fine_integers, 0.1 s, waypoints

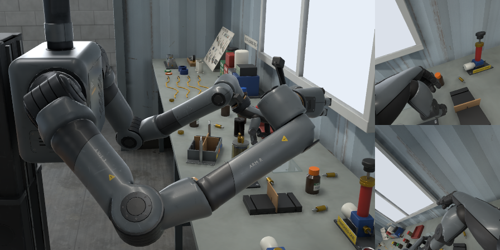R 615 -66 403, -8 97 -22, 100 7 -7, 96, tips 17 -13 122, 29 106 123, 6 107 125, -18 107 121. L 610 195 169, 9 -33 -94, -98 -22 -1, 40, tips 17 -18 124, 26 -75 125, 6 -75 125, -13 -40 67. Base. Camera 305 -1102 692, 4 94 -33, 100 -5 0
61452,-6590,40332,-13393,-13590,-9944,9600,1684,-1270,12194,2906,10595,12350,560,10699,12462,-1797,10678,12109,60960,19471,16894,22641,-18237,4111,4008,1654,-1828,12360,2607,-7485,12490,560,-7488,12469,-1312,-4040,6674,0,0,0

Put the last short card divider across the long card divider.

61433,-6543,40338,-13390,-13594,-9941,9600,1682,-1267,12195,2905,10594,12350,560,10697,12462,-1797,10676,12109,61830,15981,11751,21135,-19514,3803,4044,1655,-1826,12361,2645,-7443,12487,560,-7494,12465,-1335,-4063,6591,0,0,2
